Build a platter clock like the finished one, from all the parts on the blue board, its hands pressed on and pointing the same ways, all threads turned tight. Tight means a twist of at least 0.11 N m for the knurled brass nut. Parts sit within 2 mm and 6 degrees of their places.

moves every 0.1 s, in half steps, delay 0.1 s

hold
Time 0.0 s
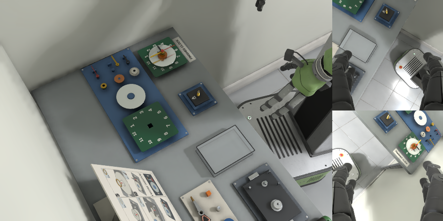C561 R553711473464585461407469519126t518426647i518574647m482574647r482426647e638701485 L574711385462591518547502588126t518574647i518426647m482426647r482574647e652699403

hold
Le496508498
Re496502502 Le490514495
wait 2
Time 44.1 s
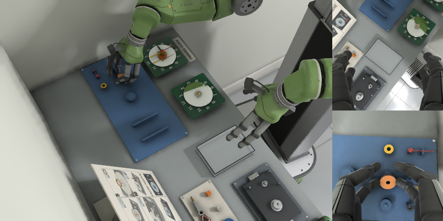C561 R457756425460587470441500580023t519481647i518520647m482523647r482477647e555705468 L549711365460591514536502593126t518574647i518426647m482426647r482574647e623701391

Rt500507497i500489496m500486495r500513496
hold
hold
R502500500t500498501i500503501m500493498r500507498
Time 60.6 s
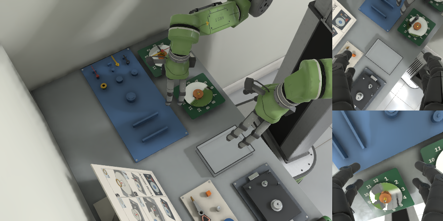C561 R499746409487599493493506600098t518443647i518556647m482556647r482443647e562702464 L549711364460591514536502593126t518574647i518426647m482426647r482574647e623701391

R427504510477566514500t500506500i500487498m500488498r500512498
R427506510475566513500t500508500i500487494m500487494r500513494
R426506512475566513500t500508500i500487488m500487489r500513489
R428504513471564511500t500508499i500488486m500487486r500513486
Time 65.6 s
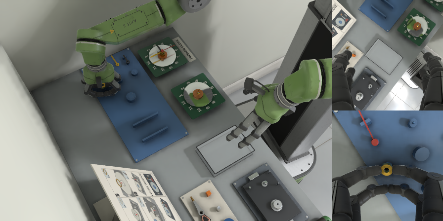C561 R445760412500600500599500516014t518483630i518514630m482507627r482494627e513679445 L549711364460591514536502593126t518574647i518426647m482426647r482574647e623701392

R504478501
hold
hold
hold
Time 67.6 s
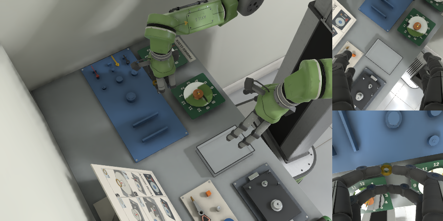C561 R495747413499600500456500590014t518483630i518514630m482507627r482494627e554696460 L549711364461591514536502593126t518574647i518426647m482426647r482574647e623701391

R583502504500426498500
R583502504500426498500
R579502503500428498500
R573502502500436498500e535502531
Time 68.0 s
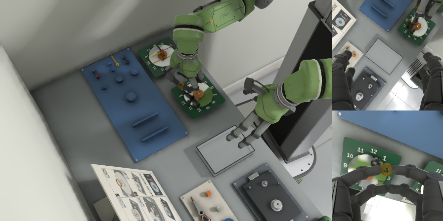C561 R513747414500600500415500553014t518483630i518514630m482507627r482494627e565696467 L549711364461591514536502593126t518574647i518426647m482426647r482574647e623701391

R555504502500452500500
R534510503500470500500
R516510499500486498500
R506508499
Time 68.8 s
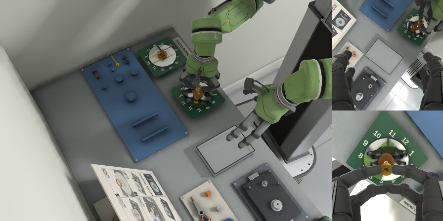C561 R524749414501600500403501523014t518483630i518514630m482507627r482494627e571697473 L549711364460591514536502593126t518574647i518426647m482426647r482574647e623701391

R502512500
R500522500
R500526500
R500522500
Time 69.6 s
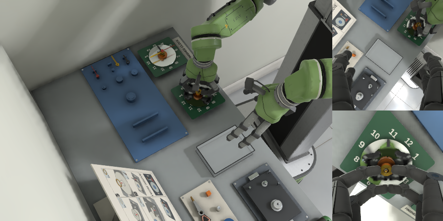C561 R524755414501600500403501523014t518483630i518513630m482507627r482494627e572699473 L549711365460591514536502593126t518574647i518426647m482426647r482574647e623701391

hold
Rt500506497i500492496
R500498502500500502500
R500500502
R500502500
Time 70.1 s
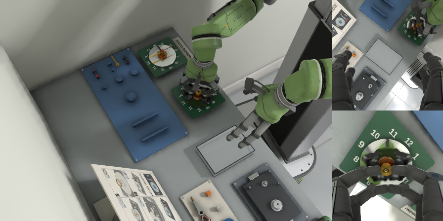C561 R524755414500600500403500523014t518483630i518513630m482507627r482494627e572699473 L549711364460591514536502593126t518574647i518426647m482426647r482574647e623701391

hold
R500500502
hold
hold
R504500501500524500500
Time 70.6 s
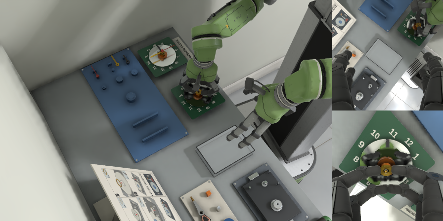C561 R524755414500600500403500523014t518483630i518513630m482507627r482494627e572699474 L549711364460591514536502593126t518574647i518426647m482426647r482574647e623701391

R508500500500552500500
R511500496500582500500
R514500492500604500500
R512500488500614498500
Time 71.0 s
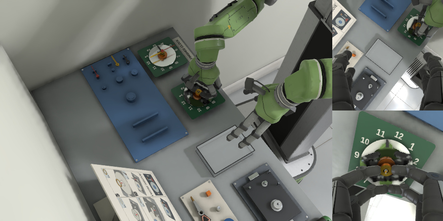C561 R526755413500600500423500564014t518483630i518513630m482507627r482494627e572700474 L549711364460591514536502593126t518574647i518426647m482426647r482574647e623701391

R511500486500618498500
R507500485500618500500
R503500482500618500500
R499500484500616500500
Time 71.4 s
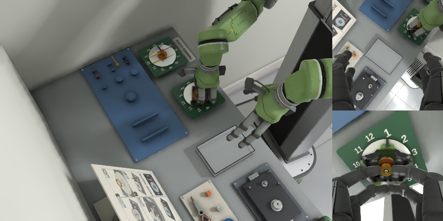C561 R527755410500600500499500600014t518483630i518513630m482507627r482494627e571702473 L549711364460591514536502593126t518574647i518426647m482426647r482574647e623701391

R495500483500618500500
R491500484500618500500
R488500488498616500500
R485500491498616500500
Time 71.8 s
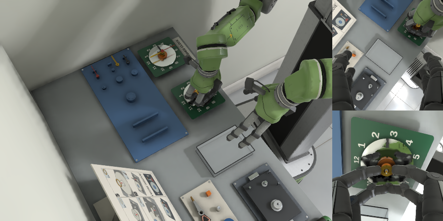C561 R526755406500600500576500564014t518483630i518514630m482507627r482494627e569704469 L549711364460591514536502593126t518574647i518426647m482426647r482574647e623701391

R483500493500616498500
R482500497500618498500
R482500500500616500500
R483500505500616500500
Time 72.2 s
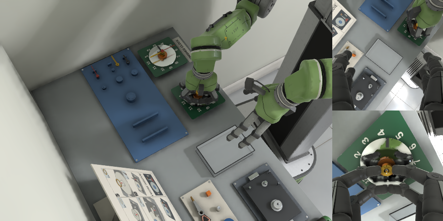C561 R523755405500600500599500483014t518484630i518514630m482507627r482494627e567706466 L549711364460591514536502593126t518574647i518426647m482426647r482574647e623701391

R484500509500618500500
R485500513500616500500
R489500514500616500500
R493500517500618500500
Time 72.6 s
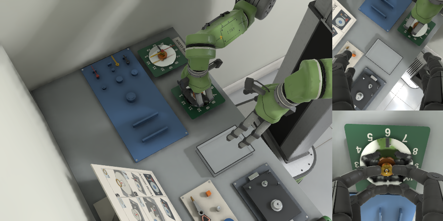C561 R519756407500600500550500413014t518484630i518514630m482507627r482494627e566707466 L549711364460591514536502593126t518574647i518426647m482426647r482574647e623701391

R496500520500616500500
R500500518500616500500
R502500519500618500500
R507500518500616500500
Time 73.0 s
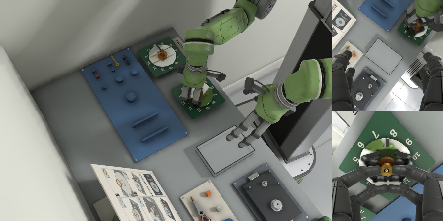C561 R519756410500600500465500406014t518483630i518514630m482507627r482494627e567709468 L549711365460591514536502593126t518574647i518426647m482426647r482574647e623701391

R511500514500612500500
R510500510500598500500
R509500508500576498500
R505500505500542498500
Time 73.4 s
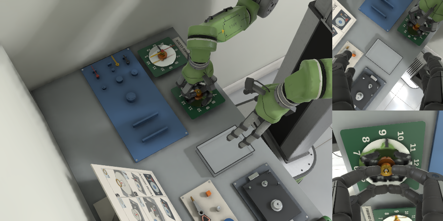C561 R521755413500600500410500457014t518483630i518513630m482507627r482494627e569710470 L549711365460591514536502593126t518574647i518426647m482426647r482574647e623701391

hold
hold
R500500502500496500500t500504498i500494498
R498500500500490500500t500502499i500498499m500499500r500501500
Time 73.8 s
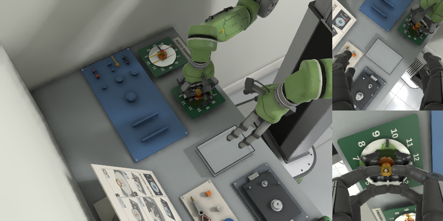C561 R521756413500600500405500468014t518483630i518513630m482507627r482494627e569710471 L549711364460591514536502593126t518574647i518426647m482426647r482574647e623701391

R498500500500480500500t500499500i500501500m500501500r500499500
R496498499500464502500t500499500
R493496495500432500500t500498500i500502500m500502500r500498500
R490494490500400500500t500498500i500502500m500503500r500497500
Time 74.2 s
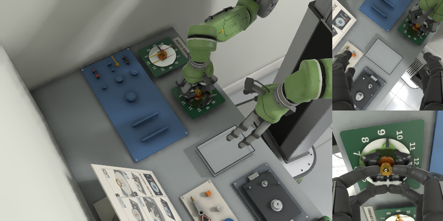C561 R520755413500600500414500448018t518481630i518515631m482508627r482493627e569710470 L549711364460591514536502593126t518574647i518426647m482426647r482574647e623701391

R491496486500386500500t500496499i500504499m500505500r500495500
R495498485500384500500t500497500i500503500m500505501r500495501
R499498484500384500500t500501500m500507502r500492502
R503498484500384502500m500506502r500493502
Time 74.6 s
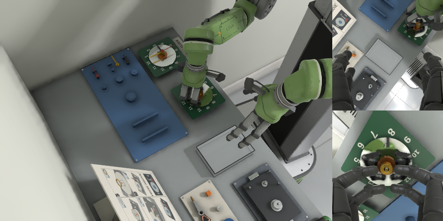C561 R518755410500600500481500402025t518478630i518518630m482513628r482488628e567708468 L549711364460591514536502593126t518574647i518426647m482426647r482574647e623701391

R505498483500384502500t500503501m500505502r500495502
R509498485500384500500r500497501
R512498488500384500500m500502501r500498501
R514500491500384500500
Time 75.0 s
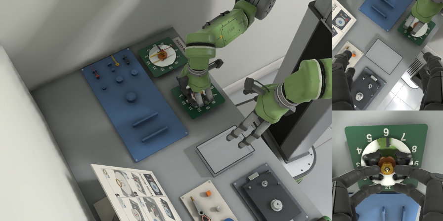C561 R519755406500600500563500423022t518481631i518519630m482518630r482482630e566707466 L549711364460591514536502593126t518574647i518426647m482426647r482574647e623701391

R518500493500384500500
R519498496500384500500
R518500501500384500500
R518500503498384500500
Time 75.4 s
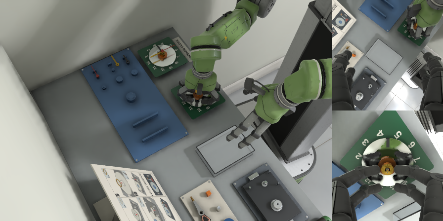C561 R523755405500600500600500498022t518481631i518519630m482519630r482481630e567706466 L549711364460591514536502593126t518574647i518426647m482426647r482574647e623701391

R518500510500384500500
R516498511500382500500
R513498515500384500500
R511500516500384500500
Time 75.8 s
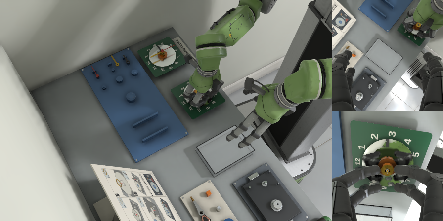C561 R526755406500600500565500576022t518481631i518519630m482519630r482481630e569704469 L549711364460591514536502593126t518574647i518426647m482426647r482574647e623701391

R507500518500384500500
R502498519500382500500
R498498520500384500500
R495500517500384500500
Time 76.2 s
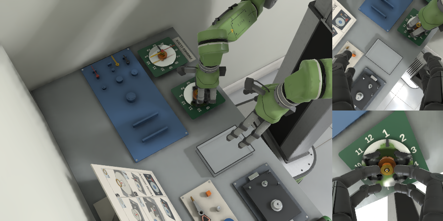C561 R527755410500600500484500599022t518481631i518519630m482519630r482481630e571702472 L549711364460591514536502593126t518574647i518426647m482426647r482574647e623701391

R491500515500384500500
R489500514500388500500
R488500510500402500500
R491500506500424500500
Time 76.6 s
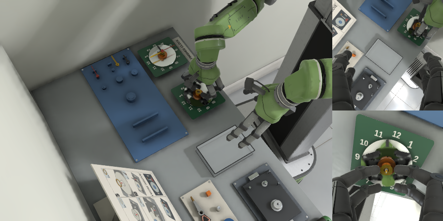C561 R525755413500600500416500554022t518481631i518519630m482519630r482481630e572699474 L549711364460591514536502593126t518574647i518426647m482426647r482574647e623701391

R495498503500458500500
hold
hold
R502500502500502500500t500504499i500497500m500498500r500502500
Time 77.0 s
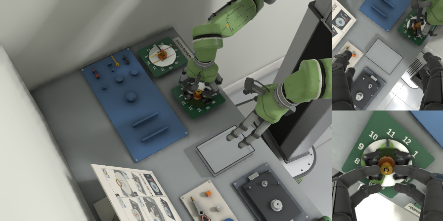C561 R524755414500600500404500530022t518481631i518519630m482519630r482481630e572698473 L549711364460591514536502593126t518574647i518426647m482426647r482574647e623701391

R502500500500504500500t500506499i500495500m500495500r500505500
R502500500500506500500t500501500
R502500500500510500500t500499500i500495500m500495500r500505500
R502500500500520500500i500500499m500495500r500505500
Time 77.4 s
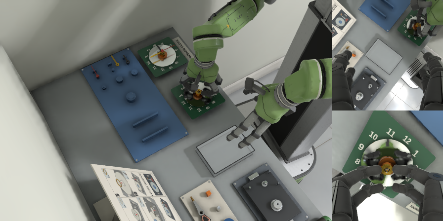C561 R524755414500600500406500533017t518483631i518516631m482515630r482485630e572698473 L549711364460591514536502593126t518574647i518426647m482426647r482574647e623701391

R504500499500534500500i500499499m500498500r500502500
R509500496500566500500t500503499i500496498m500498499r500502499
R514498491500594500500t500506498i500492497m500495497r500504497
R512498488500608500500t500507496i500490495m500493495r500507495
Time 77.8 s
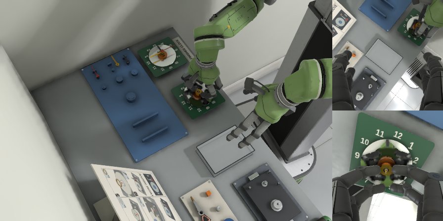C561 R526755413500600500424500565016t518482631i518514630m482511630r482488630e572699474 L549711365460591514536502593126t518574647i518426647m482426647r482574647e623701391

R511500486500612500500i500491496
R505500485500612500500t500508497i500490496m500495498r500505498
R503500484500610500500
R499500484500612500500
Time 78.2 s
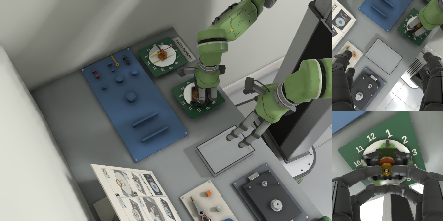C561 R527755410500600500497500600014t518484630i518514630m482506627r482493627e571702472 L549711365460591514536502593126t518574647i518426647m482426647r482574647e623701391

R495502485500612500500i500489495
R492502486500612500500
R488502488500610500500
R486502489500612500500
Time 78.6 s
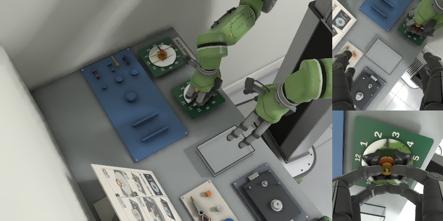C561 R526754406500600500572500569014t518485631i518514631m482506627r482493627e569704469 L549711364460591514536502593126t518574647i518426647m482426647r482574647e623701391

R485502493500612500500
R482502497500612500500
R482502500500612500500
R483502505500612500500
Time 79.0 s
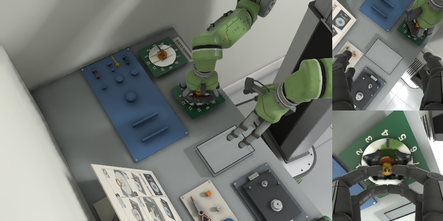C561 R523755405500600500600500493014t518485631i518514631m482506627r482493627e567705466 L549711365460591514536502593126t518574647i518426647m482426647r482574647e623701391

R484502507498612500500
R486502511498610500500
R487502514500612500500
R491502517502612500500
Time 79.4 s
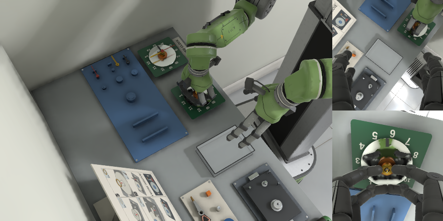C561 R520755406500600500562499421013t518485631i518514631m482506627r482493627e566707466 L549711365460591514536502593126t518574647i518426647m482426647r482574647e623701391

R493502517500612500500
R497502518500612500500
R500502518500612500500
R504502519500610500500
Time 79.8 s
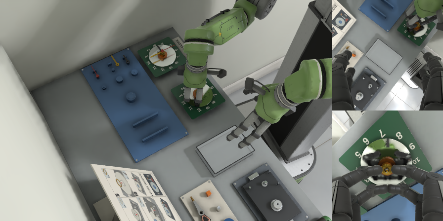C561 R519755410500600500483500402013t518484631i518514631m482506627r482493627e567708467 L549711365460591514536502593126t518574647i518426647m482426647r482574647e623701391

R507502518500612500500
R511502514502612500500
R514502513502608500500
R513502509500594500500
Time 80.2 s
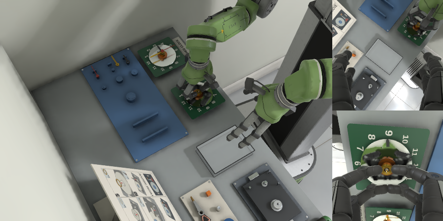C561 R521755413500600500416500446013t518484631i518514631m482506627r482493627e569709470 L549711364460591514536502593126t518574647i518426647m482426647r482574647e623701391

R511502506500572500500
R507502503500540500500
R502502502500514500500
hold
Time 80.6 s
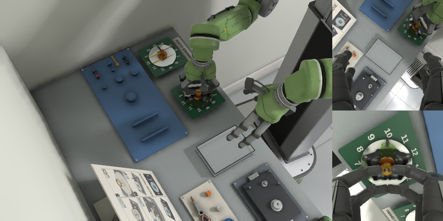C561 R522755413500600499401500488013t518484631i518514631m482506627r482493627e570710471 L549711364460591514536502593126t518574647i518426647m482426647r482574647e623701391

hold
R500500500500500500500
hold
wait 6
R500500502500496500500t500505497i500492496m500498499r500502499
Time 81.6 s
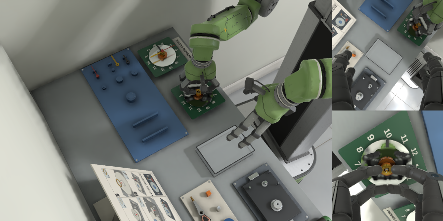C561 R522755413500600499401500488013t518484631i518514631m482506627r482493627e570710471 L549711365460591514536502593126t518574647i518426647m482426647r482574647e623701391

R500502502502490500500t500501499i500497499m500499500r500501500
R498502502502480500500t500499500i500501500m500501500r500499500
R496500501500466500500t500499500m500502500r500498500
R492500498500436500500t500498500i500502500m500502500r500498500
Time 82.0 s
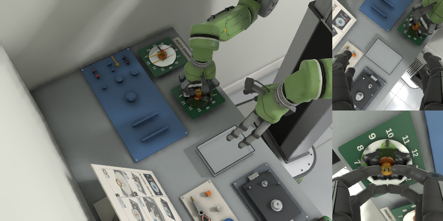C561 R522755413500600500402500480015t518483631i518514631m482506628r482493628e570710471 L549711364460591514536502593126t518574647i518426647m482426647r482574647e623701391

R489500494500406500500t500498500i500502500m500503500r500497500
R488500489500392500500t500495500i500505500m500508501r500492501
R490500488500388500500t500498500i500504499m500509502r500492502
R493498484500388500500t500500499i500502499m500508502r500493502
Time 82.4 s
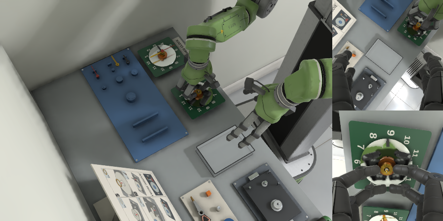C561 R520755412500600500432500426021t518480631i518517631m482510628r482489628e568709469 L549711365460591514536502593126t518574647i518426647m482426647r482574647e623701391

R497498483500388500500t500502500m500505502r500495502
R501498484500388500500m500503501
R505498485500388500500m500502501
R507498485498388500500
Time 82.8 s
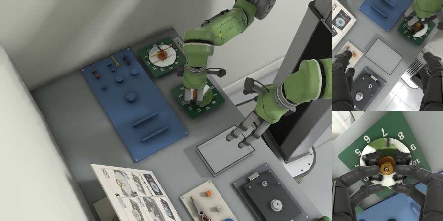C561 R518755409500600500510500400023t518480631i518519630m482518630r482482630e566708466 L549711364460591514536502593126t518574647i518426647m482426647r482574647e623701391

R511500488498388500500
R512500490500388502500
R516498493500388502500
R517498495500388500500
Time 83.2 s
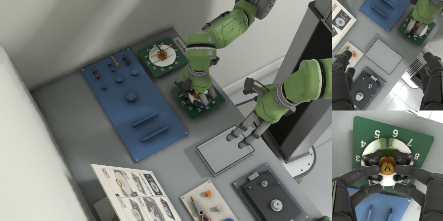C561 R520755406500600500580500441023t518481631i518519630m482519630r482481630e566706466 L549711364460591514536502593126t518574647i518426647m482426647r482574647e623701391

R518500500500388500500
R520500502500390500500
R519500506500390500500
R515498509498390500500
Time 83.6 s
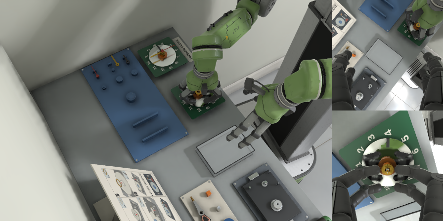C561 R524755405500600500598500520023t518481631i518519630m482519630r482481630e567705467 L549711364460591514536502593126t518574647i518426647m482426647r482574647e623701391

R514498513500388500500
R511500514500388500500
R509500516500388500500
R505498517500388500500
